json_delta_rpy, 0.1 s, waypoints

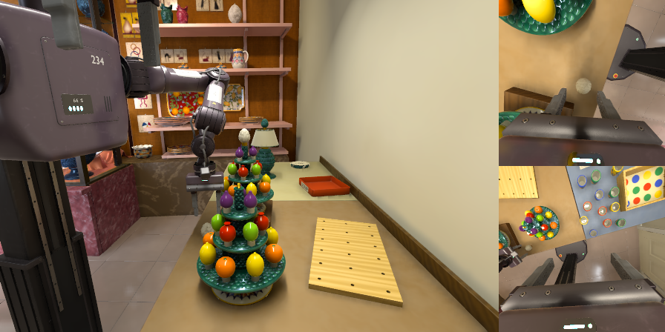R 394 -204 1352, 0 0 -100, 0 -100 0, 110. L 299 208 963, 1 -3 -100, -94 -33 0, 58. Base. Camera 603 -459 1290, -23 94 -25, 97 24 -2

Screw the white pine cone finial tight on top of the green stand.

{"right": {"position": {"x": -1.0, "y": -0.9, "z": 0.3}, "rotation": {"roll": 0.0, "pitch": -0.1, "yaw": 0.0}}, "left": {"position": {"x": -6.1, "y": 6.2, "z": -10.6}, "rotation": {"roll": 1.5, "pitch": 0.3, "yaw": 2.0}}, "base": {"forward": 0.2, "left": 0.0, "turn_left": 0.0}}
